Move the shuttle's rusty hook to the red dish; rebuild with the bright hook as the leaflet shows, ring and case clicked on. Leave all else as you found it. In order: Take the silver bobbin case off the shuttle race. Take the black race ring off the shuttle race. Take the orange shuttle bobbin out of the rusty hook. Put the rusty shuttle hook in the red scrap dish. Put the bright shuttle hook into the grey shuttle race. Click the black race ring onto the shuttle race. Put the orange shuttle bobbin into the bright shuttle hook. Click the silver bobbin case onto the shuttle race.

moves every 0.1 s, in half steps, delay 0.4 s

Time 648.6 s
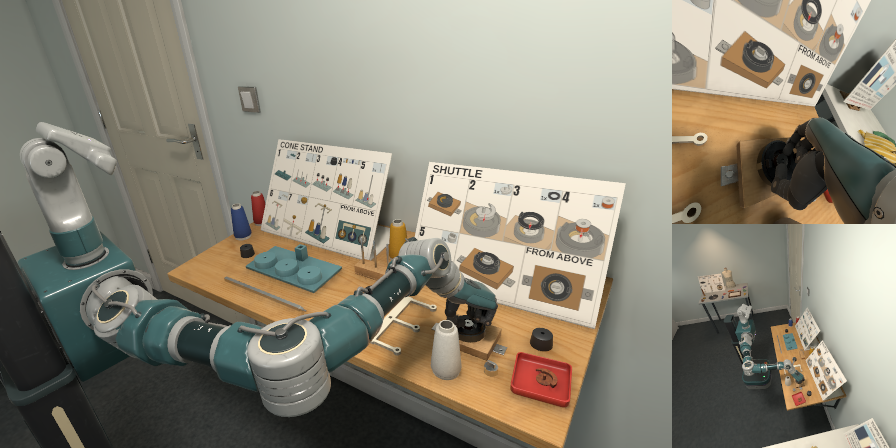C528 R551657428500600499596501527007t518531607i518560608m506545562r490543556l478542551e471608359

R498498500t500498500i500502500
R498490500t500497500i500503500
R496476500t500497500i499504501
R498452496500498498500t499496500i499506500m500499504r500500503l501498502
R499432488502494496500m500498507r500499504l500499503
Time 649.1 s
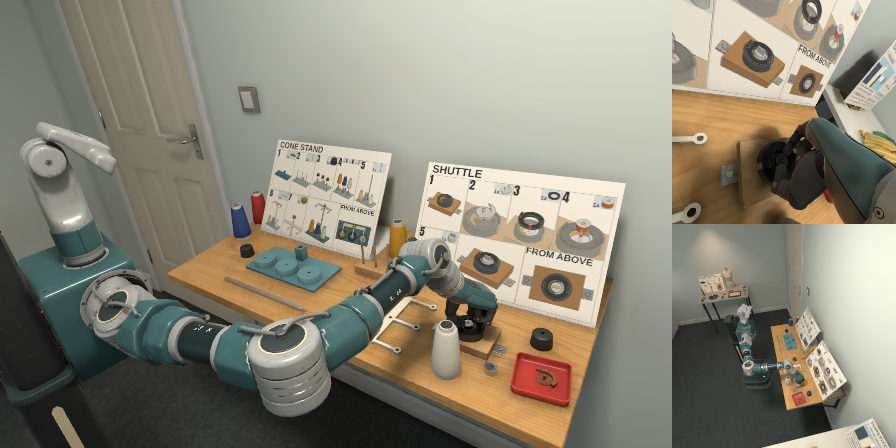C528 R551657428499600499596501527007t518531607i518560608m506545562r490543556l478542551e472608359

R505426467504490496500m500499508r500498507l500498505
R511434445503488494500m500499507
R514464422503488494500m500500505r499500503
R516498414503488494500r500500502l501500502
R515540424503488494500r500500502
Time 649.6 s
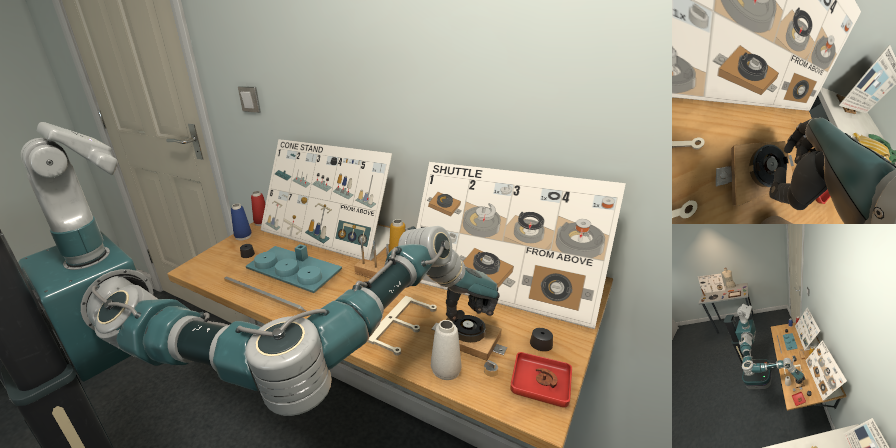C528 R551649427501600499596500529015t518526607i517567608m506544566r490542558l478541553e471607359

R511566445503488492500l500500502
R503574468503490494500r500500502l500500502
R497564486501492494500r500499501
R496542496502496496500
R496520498
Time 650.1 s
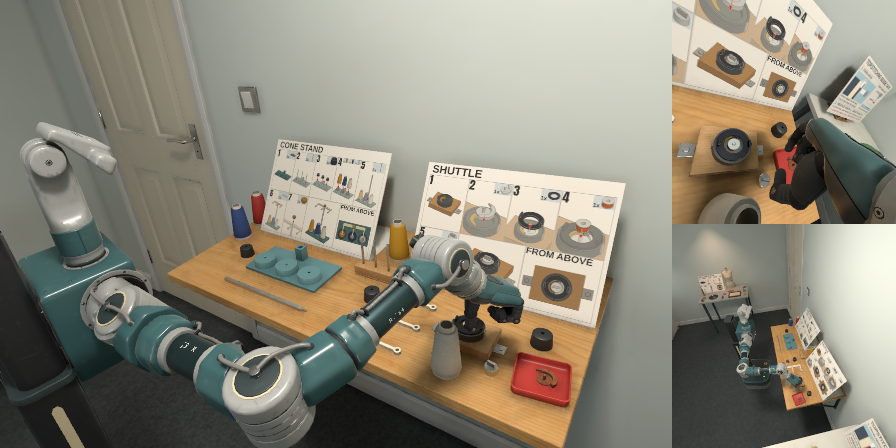C528 R555642410506600502592494538016t517525607i517568608m506543574r490541564l479540557e465612349

R496506500
R496500502
hold
hold
hold
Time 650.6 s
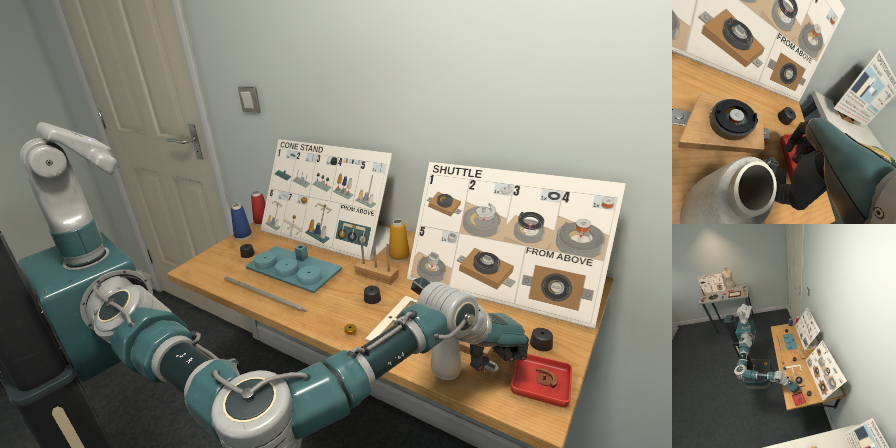C528 R557657404510599505589489544016t517525607i517568608m506543574r490540566l479540559e461616345

R498504502500494500500t500503499i500497500
R498510504500488500500t500506499i500495500
R498516502500486500500
R496516502500486500500t500503500i500497500
R496512502500490500500i500498500
R496508500500494500500t500501500
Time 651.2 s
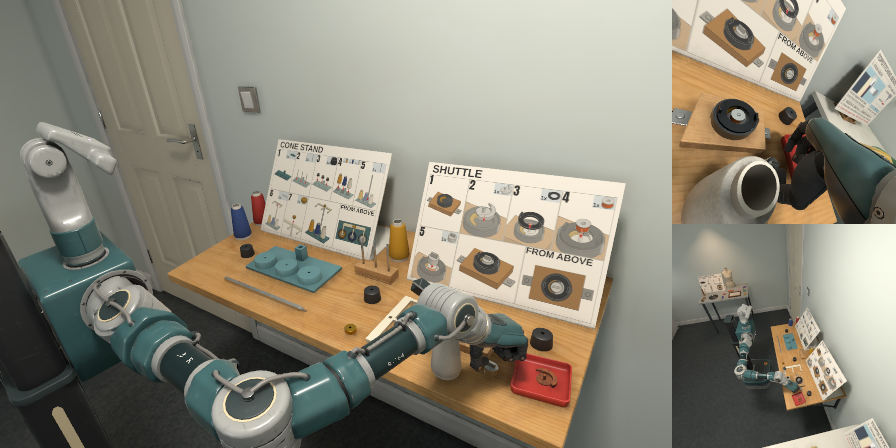C528 R557658404510599505588489545015t517526607i517567608m506543574r490540566l479540559e462616345

R496508500t500499499i500497499
R496508500t500501500i500499500
hold
Ri500501500
hold
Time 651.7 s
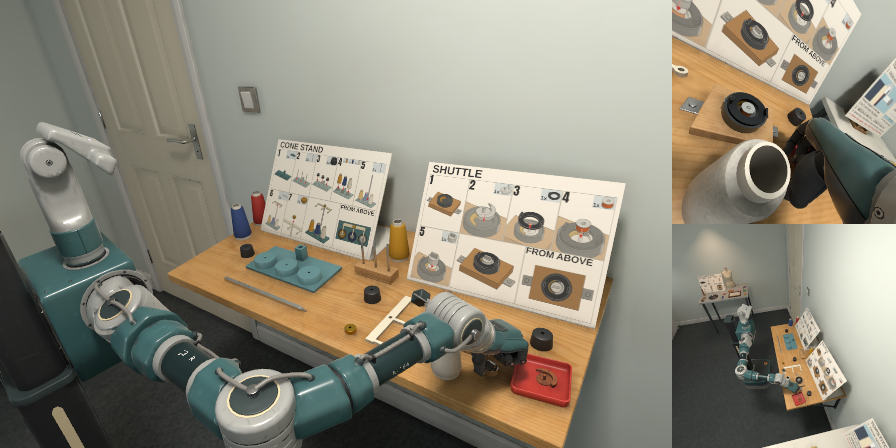C528 R557662405509599506583489554007t517531606i518562608m506543574r490540566l479540559e462616345

R498500500
Rt500502500i500497500
Rt500504500i500495500
hold
Rt500503500i500495500
Ri500495500
Ri500495500
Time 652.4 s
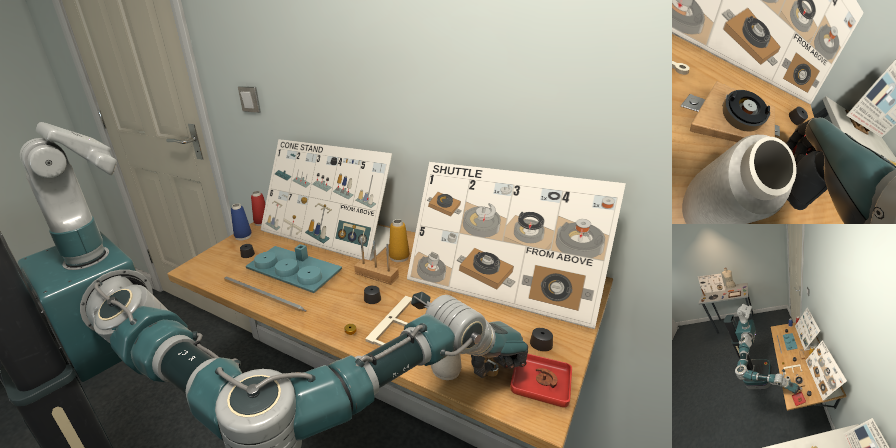C528 R557663405509599506583489554006t517532606i518562608m506543574r490540566l479540559e462616345

Rt500502501i500499500
Rt500498500i500499499
Rt501501499i501497498m500500499r500500499l500500499
Rt501504497i501493496m500500497r500500497l500500497
R496496500t501507497i501493496l501500497
